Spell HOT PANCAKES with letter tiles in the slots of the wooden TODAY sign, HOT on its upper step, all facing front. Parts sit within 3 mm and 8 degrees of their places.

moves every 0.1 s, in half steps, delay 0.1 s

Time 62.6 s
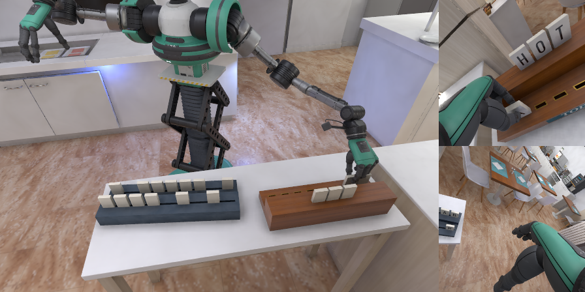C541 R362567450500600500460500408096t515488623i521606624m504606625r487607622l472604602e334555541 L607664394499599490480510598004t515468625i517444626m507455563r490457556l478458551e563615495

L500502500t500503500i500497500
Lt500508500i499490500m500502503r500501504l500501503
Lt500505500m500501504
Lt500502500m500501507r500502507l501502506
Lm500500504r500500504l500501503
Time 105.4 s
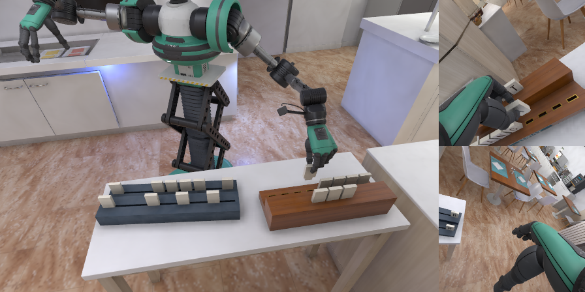C541 R362567450500600500460500408096t515488623i521606624m504606625r487607622l472604602e334555541 L569647389499600495484505599001t515464624i516442625m507455562r490457556l478458551e563615499

L518560502
L506538501
L500518500
hold
hold
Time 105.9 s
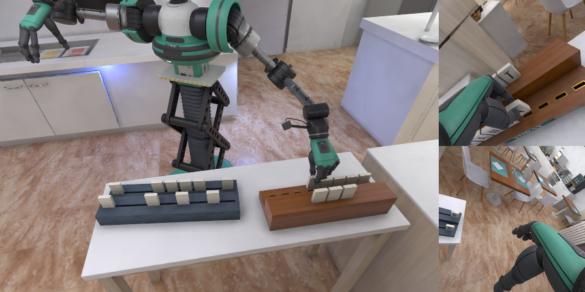C541 R362567450500600500460500408096t515488623i521606624m504606625r487607622l472604602e334555541 L572658389500600495484505599001t515464624i516442625m507455562r490457556l478458551e561618500

L500500502498500500500
L500500502
hold
hold
hold
L500500500502500500500
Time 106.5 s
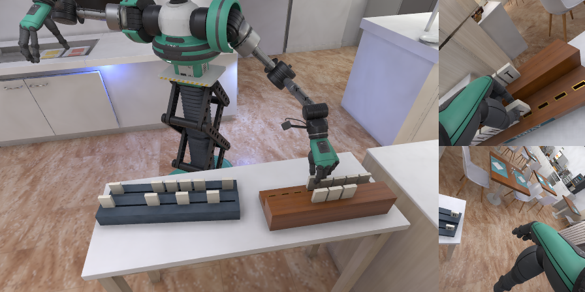C541 R362567450500600500460500408096t515488623i521606624m504606625r487607622l472604602e334555541 L572658390500600494484506598001t515464624i516442625m507455562r490457556l478458551e561618501

L502504500506500501500
L502508500506500501500
L500508500
L500506500
L500506500
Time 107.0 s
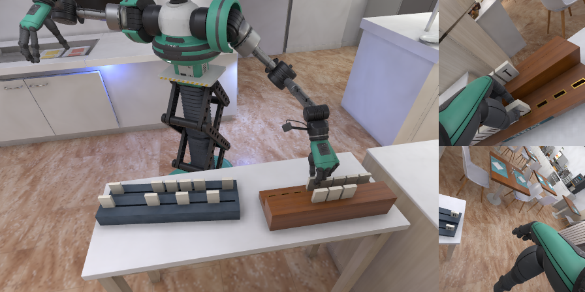C541 R362567450500600500460500408096t515488623i521606624m504606625r487607622l472604602e334555541 L573660390500600497484503599001t515464624i516442625m507455562r490457556l478458551e561618499

L500508500
L500510500
L500510500
L498508500
L498508500
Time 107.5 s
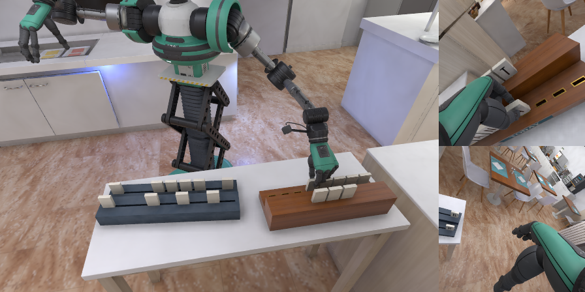C541 R362567450500600500460500408096t515488623i521606624m504606625r487607622l472604602e334555541 L573663390500600497484503599001t515464624i516442625m507455562r490457556l478458551e560618499

L500508500
L500506500
hold
hold
hold
L500500502t501494498i501505498
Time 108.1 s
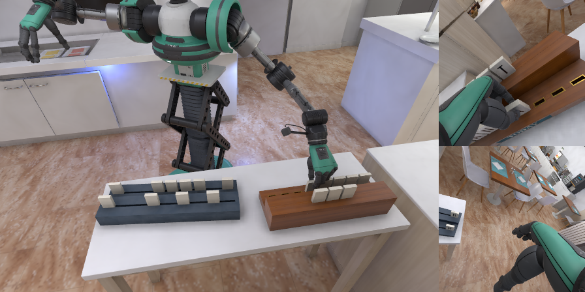C541 R362567450500600500460500408096t515488623i521606624m504606625r487607622l472604602e334555541 L572664390500600497484503599001t515464624i516442625m507455562r490457556l478458551e560619499

Lt499500500i500501500
L502502500t500501500i500499500
Lt500502500i500499500
L500500500t501502500i500498500
Lt500503500i499497500
Lt500507500i499493500m500501504r500500503l500500502
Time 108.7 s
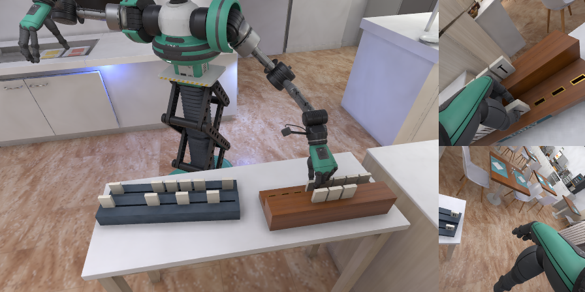C541 R362567450500600500460500408096t515488623i521606624m504606625r487607622l472604602e334555541 L573664390500600497484503599004t515467624i516440625m507455562r490457556l478458551e560619499

Lr500501504l500501503
Lt500504500m500501508r500502507l501502506
Lm500500505
Lm499500504r500500503l500500503
Lm499500502r500500502l500500502
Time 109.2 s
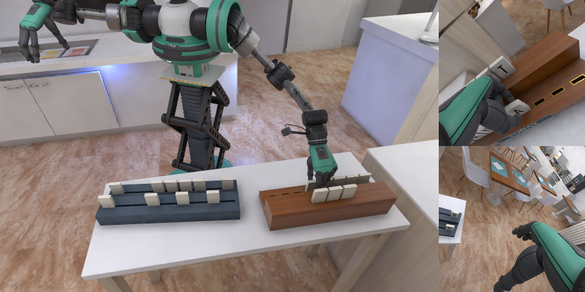C541 R362567450500600500460500408096t515488623i521606624m504606625r487607622l472604602e334555541 L572664390500600497484503599013t515473624i515433625m507456570r490459563l479460556e560619499

L500498500m500500502r500500502l500500502
Lm500500502
L500488500m500500502r500500502
L500476500m500500502r500501501
L494460499m500500502
L482448502
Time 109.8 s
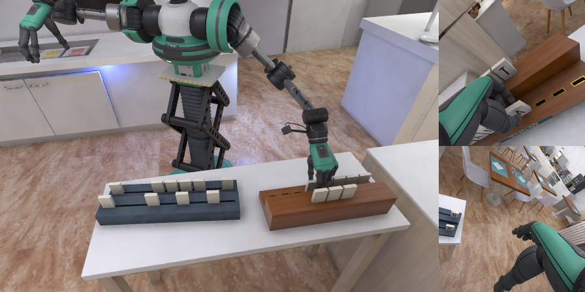C541 R362567450500600500460500408096t515488623i521606624m504606625r487607622l472604602e334555541 L573662390500600497484503599014t515473624i515433625m506456573r490459566l479460559e560618499

L455446503
L423458504502502500500
L399476505502504500500e496504498
L389488506e492506495
L387496508502504500500
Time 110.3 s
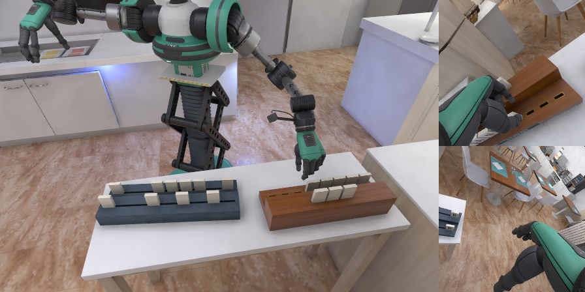C541 R362567450500600500460500408096t515488623i521606624m504606625r487607622l472604602e334555541 L557651391500600497485503599014t515473624i515433625m506456574r490460566l479460559e561618499

L385498508
L385500508500504500500
L387498508500504500500
L387498508502504502500
L385498506502504502500
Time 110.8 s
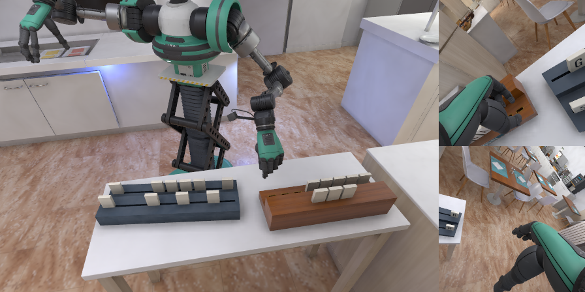C541 R362567450500600500460500408096t515488623i521606624m504606625r487607622l472604602e334555541 L526650393501600498488502599014t515473624i515433625m506456574r490460566l479460559e556621495

L385498506500506500500e469514456
L385498508500506500500e463516456
L387500508
L387498508502504502500
L387498508
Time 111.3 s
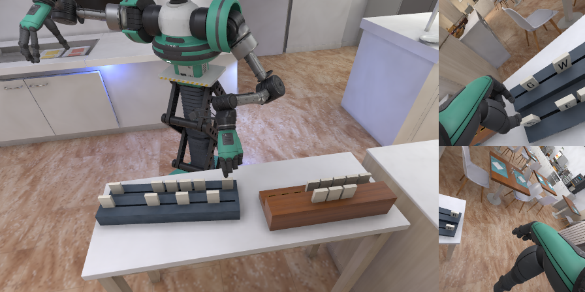C541 R362567450500600500460500408096t515488623i521606624m504606625r487607622l472604602e334555541 L496650395501600499491501600014t515473624i515433625m506456574r490460566l479460559e546626483

L385498508500504500500
L385502508500504500500
L387508508500504500500
L397518507500504500500
L411530506
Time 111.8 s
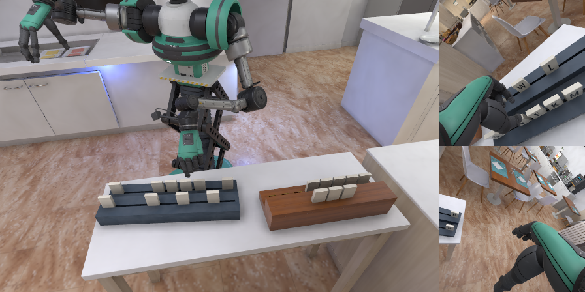C541 R362567450500600500460500408096t515488623i521606624m504606625r487607622l472604602e334555541 L462652397501600500495500600014t515473624i515433625m506456574r490460566l479460559e521632472

L437538505500502502500
L467536505
L490526503
hold
hold
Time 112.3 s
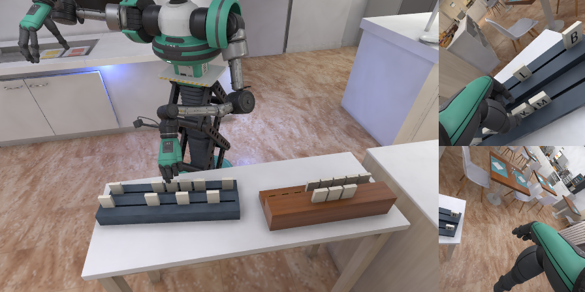C541 R362567450500600500460500408096t515488623i521606624m504606625r487607622l472604602e334555541 L450660397500600500496500600014t515473624i515433625m506456574r490460566l479460559e515633472

hold
hold
L502504496
L503512492t500497500i500503500e507496493
L503524494502502500500t500495500i500505500e506498497
L500532498t500495500i500505500
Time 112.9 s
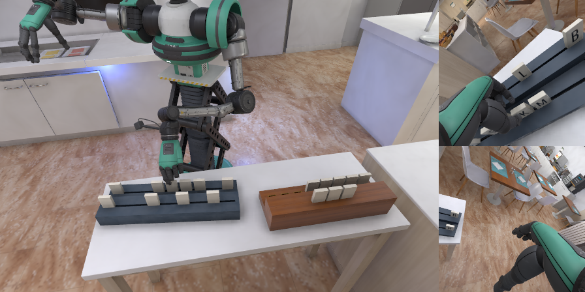C541 R362567450500600500460500408096t515488623i521606624m504606625r487607622l472604602e334555541 L451661397500600500496500600013t515473624i515433625m506456574r490460566l479460559e516633472

L500530500t500495500i500505500
L500520500t500495500i501505500
L500510500t500495500i501505500
L500502500t500495500i501506500
Lt500498499i500503499
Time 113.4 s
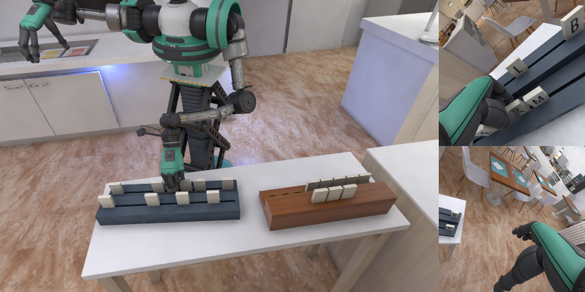C541 R362567450500600500460500408096t515488623i521606624m504606625r487607622l472604602e334555541 L451668396500600501497499600002t515466625i516441626m506456574r490460566l479460559e516633473

L500496500t501494497i501507497m500500498r500499499l500500499
L500484500t501489496i501510496m500500497r500500497l500500497
L500466500t501488496i501511496
L500438500m500500497r500500497l501499498
L502418500m500500497r500500497l501499498
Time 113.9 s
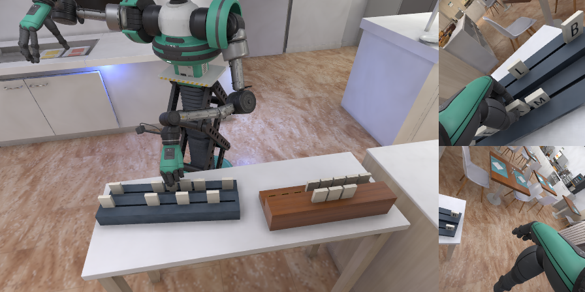C541 R362567450500600500460500408096t515488623i521606624m504606625r487607622l472604602e334555541 L451664396500600501497499600000t515465624i516442625m506456572r490460564l478460557e516633473

L514412498498498500500m500500497r500500497l501499498
L530422497m500500497r500500497l500500498
L559450496500496500500
L583480493500496500500m500500497r500499497l500500498e559492508
L602500491498496500500
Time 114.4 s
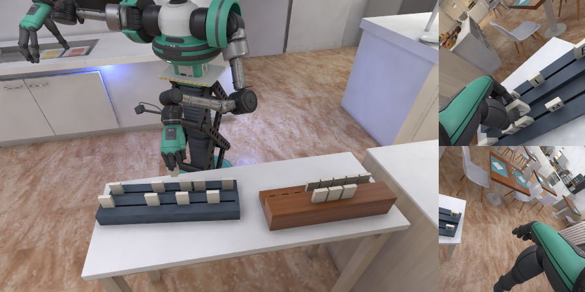C541 R362567450500600500460500408096t515488623i521606624m504606625r487607622l472604602e334555541 L457645396500600499495501600000t515465624i516442625m506456568r490460560l479459554e519630469

L612510490498496500500m500500497l500499498
L613514492500496500500m500500497r499499498
L613514492500496500500
L614514490498496498500
L612514490498496498500m500499499r500498499l500500499
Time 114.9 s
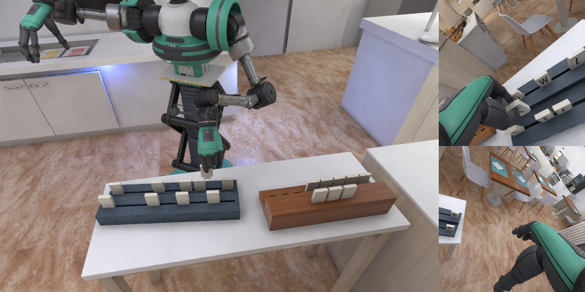C541 R362567450500600500460500408096t515488623i521606624m504606625r487607622l472604602e334555541 L487647394500600498492502600000t515465624i516442625m507456564r490459556l478458552e539628478

L612514492498496500500
L613514492498496500500
L613514492498496498500
L613512492498494498500
L613514492
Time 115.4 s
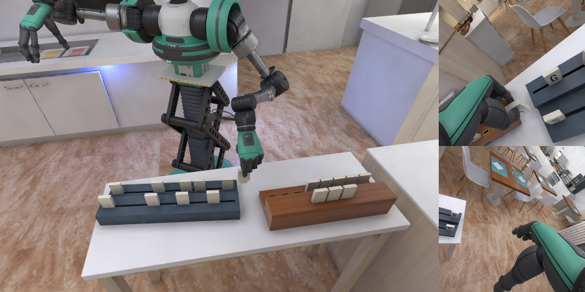C541 R362567450500600500460500408096t515488623i521606624m504606625r487607622l472604602e334555541 L517650391500600496489504599001t515465624i516442625m507455563r490457556l478458551e553623491

L613514492498496500500
L613514492498496500500
L612514492498496500500
L602514491500496498500
L587514493
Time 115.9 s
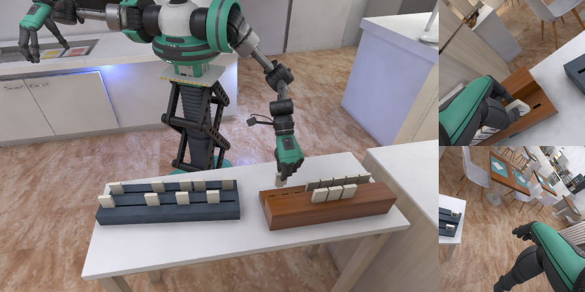C541 R362567450500600500460500408096t515488623i521606624m504606625r487607622l472604602e334555541 L547654389500600495485505599001t515464624i516442625m507455563r490457556l478458551e559620498

L559518496
L528522499
L510514499
hold
L498498500498500500500
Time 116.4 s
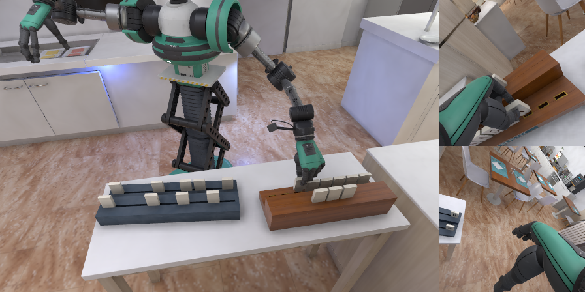C541 R362567450500600500460500408096t515488623i521606624m504606625r487607622l472604602e334555541 L561659388501600496484505599001t515464624i516442625m507455563r490457556l478458551e560618499

hold
hold
hold
L502504502
L502508504502498502500
L502508504
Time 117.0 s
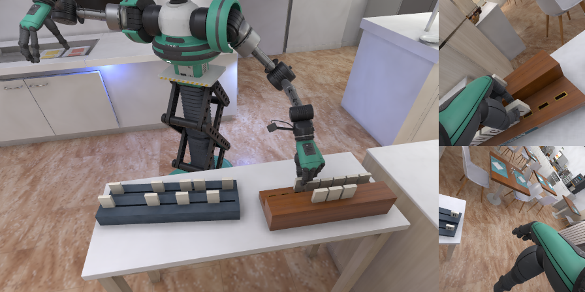C541 R362567450500600500460500408096t515488623i521606624m504606625r487607622l472604602e334555541 L561659388501600495484505599001t515464624i516442625m507455563r490457556l478458551e560618499

L500508502
L500508500
L500508500
L500508500
L500508500
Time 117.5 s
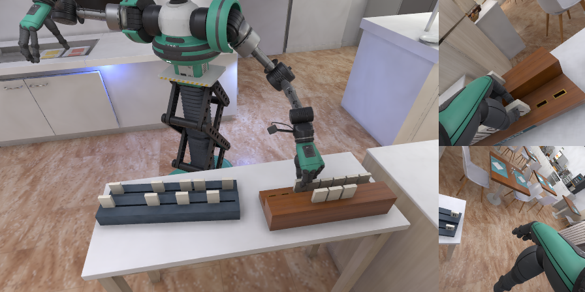C541 R362567450500600500460500408096t515488623i521606624m504606625r487607622l472604602e334555541 L561661388500600495483504598001t515464624i516442625m507455563r490457556l478458551e560619499

L500508500
L500508500
L500508500
L498508502
L498506502
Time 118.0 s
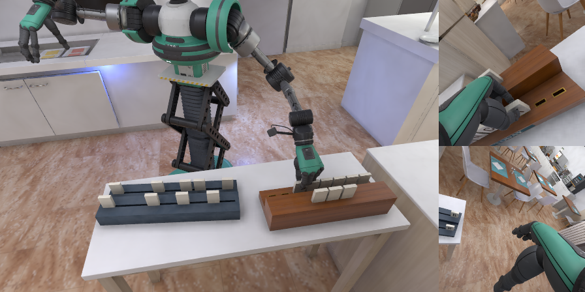C541 R362567450500600500460500408096t515488623i521606624m504606625r487607622l472604602e334555541 L561664388500600495483505598001t515464624i516442625m507455563r490457556l478458551e559620499

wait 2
Lt502491497i501508497
Lt501497499i501503499
L500500500t500501500i500499500
Lt500501500i500499500
Lt500502500i500498500
Lt500502500i500498500
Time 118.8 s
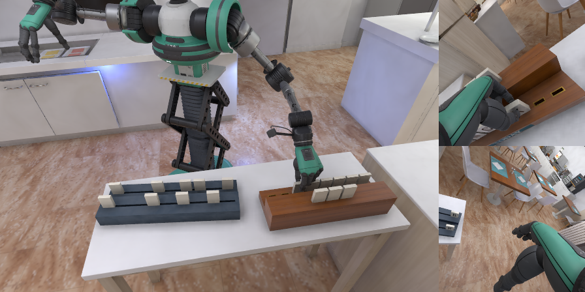C541 R362567450500600500460500408096t515488623i521606624m504606625r487607622l472604602e334555541 L561664388500600495483505598004t515466624i516440625m507455563r490457556l478458551e559620500

Lt500505500i499495500m500500501r500501501l500500501
Lt500506500i499494500m500502504r500502504l500501504
Lm500503505l501503504
L500500500m500501505r500502506l500501504
Li500499500m500500503r500500504l500500502
Lm500500502r500500504l501500502
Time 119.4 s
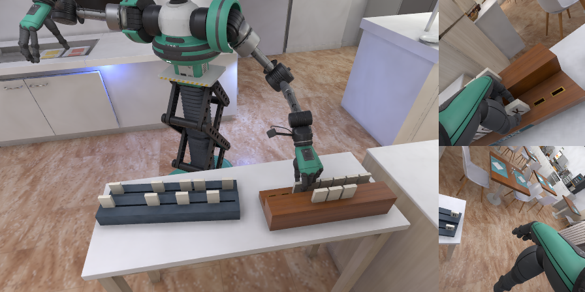C541 R362567450500600500460500408096t515488623i521606624m504606625r487607622l472604602e334555541 L561665388500600495483504598012t515472624i515434625m507457568r490459560l478461555e559620500

L500498500m500500502r500500503l501500502
Lm500500502
L500496500m500500502r500500502l500500502
L500486500m500500502
L500470500m499500502r500500501
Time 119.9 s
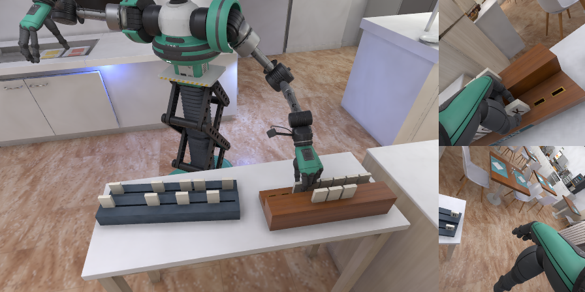C541 R362567450500600500460500408096t515488623i521606624m504606625r487607622l472604602e334555541 L561664388500600495483505598013t515473624i515433625m507457571r490459565l479460558e559620499

L500450500500502500500m499500502l500500501
L496436500m500500502
L478442502m500499502e513484495
L455458505502502500500
L429482508502504500500
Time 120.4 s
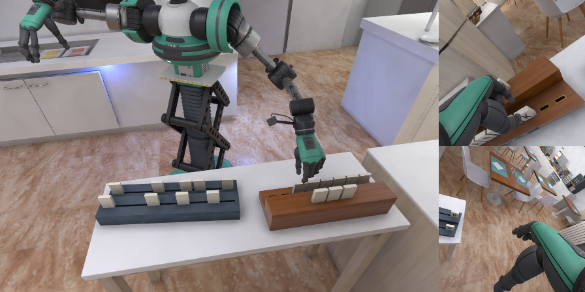C541 R362567450500600500460500408096t515488623i521606624m504606625r487607622l472604602e334555541 L559652389500600495484505599013t515473624i515433625m506457573r490459566l478461559e561617499

L408500510502504502500
L398510511502506500500
L394510509502506500500
L392510510502506500500
L392510510e482512476
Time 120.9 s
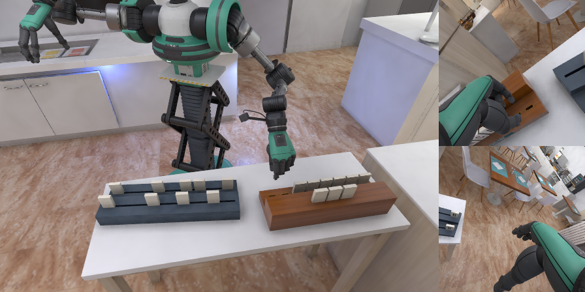C541 R362567450500600500460500408096t515488623i521606624m504606625r487607622l472604602e334555541 L535651391500600497488503599013t515473624i515433625m506457574r490459566l478461559e559619497

L394510513502504502500
L394508513502506502500
L392510510502506500500
L392510510502506500500
L392508510502506500500
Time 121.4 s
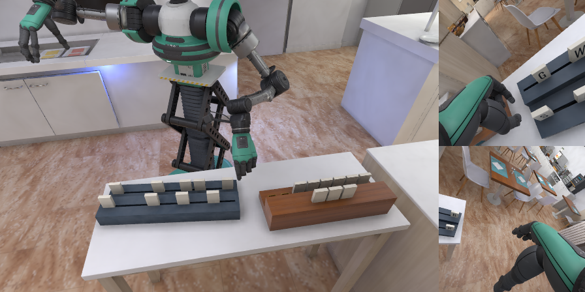C541 R362567450500600500460500408096t515488623i521606624m504606625r487607622l472604602e334555541 L504654395500600499493501600013t515473624i515433625m506457574r490459566l478461559e549625487

L394510513502506500500
L404510512
L419510509500504502500
L443514506
L469518505
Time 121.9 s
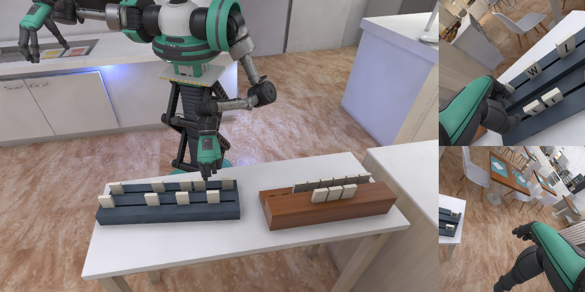C541 R362567450500600500460500408096t515488623i521606624m504606625r487607622l472604602e334555541 L480657397500600500497500600013t515473624i515433625m506457574r490459566l478461559e537630481

L488512503
hold
L500500500
hold
L502502500t500499500i500502500
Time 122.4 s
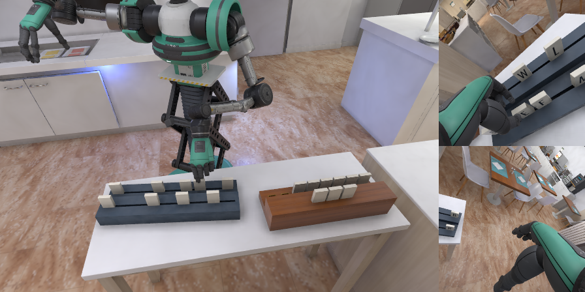C541 R362567450500600500460500408096t515488623i521606624m504606625r487607622l472604602e334555541 L476660398499600500497500600013t515473624i515433625m506457574r490459566l478461559e535631481

L500518498t500496500i500505500
L500536496500500498500
L500538498t500496500i500505500
L500526498t500497500i500505500
L500512500t500497500i500505500
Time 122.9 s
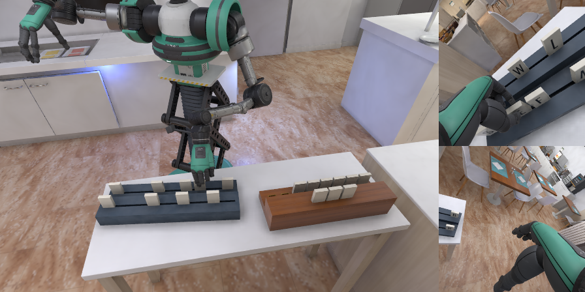C541 R362567450500600500460500408096t515488623i521606624m504606625r487607622l472604602e334555541 L476666397500600500497500600006t515469624i515439626m506456574r490459566l478461559e534632482

Lt500497500i501506500
Lt500497500i501506500
Lt500499500i500503499
L500488500t501494498i501506497m500500498r500500499l501500499
L500472500t501490497i502510496m500500497r500500497l501500497
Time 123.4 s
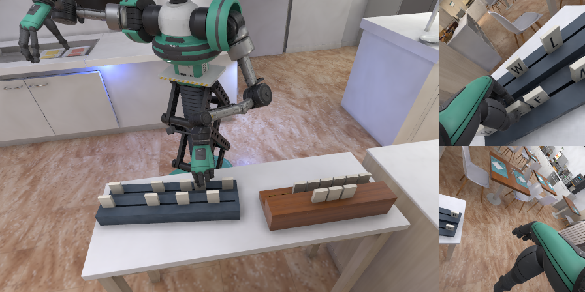C541 R362567450500600500460500408096t515488623i521606624m504606625r487607622l472604602e334555541 L476667397500600500497500600003t515468625i516443626m506456574r490459566l478461559e534632482

L502448498500498500500t501488496i502510496m500500497e506492483
L508430499i502511496m500500497r500500497
L527428495500498500500m500500497r500500497l500500498
L551438493500496500500m500500497l500500498
L578458488498494500500m500500497r500500497l501499498
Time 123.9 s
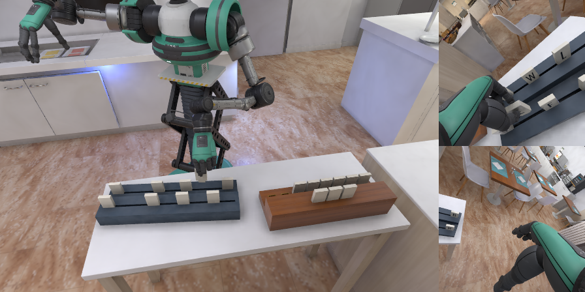C541 R362567450500600500460500408096t515488623i521606624m504606625r487607622l472604602e334555541 L480652396500600500495500600001t515466624i517444625m506456570r490460562l479460556e536630479

L596476486498494500500m500500497r500500497l501499498
L604494485498496500500
L606504485498496500500m500500497r500499497l500500498
L606512485498494500500
L606516485498494500500
